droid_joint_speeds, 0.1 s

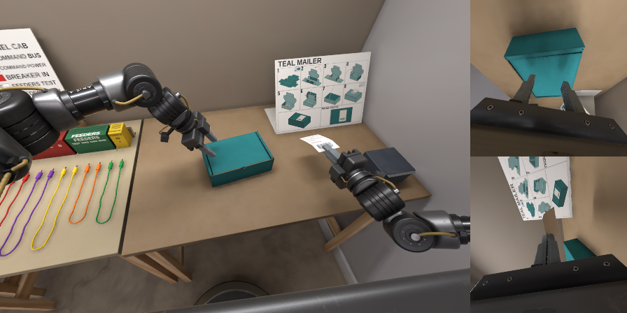R joints 44 70 -103 131 62 -30 -50, 505 -346 148, 97 17 -14, -14 -3 -99, 0. L joints 86 20 -89 87 -61 4 59, 577 18 126, 7 -49 -87, 99 -11 14, 52. Torso joints 779. Base. Camera 126 -9 610, 63 -7 -77, -11 -99 0

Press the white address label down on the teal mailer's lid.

[0.05, -0.62, 0.23, -0.08, 0.02, -0.43, -0.36, 1.00, -0.03, -0.02, 0.14, -0.05, -0.08, -0.08, 0.61, 0.54, 0.000, 0.000, 0.000, 0.00]
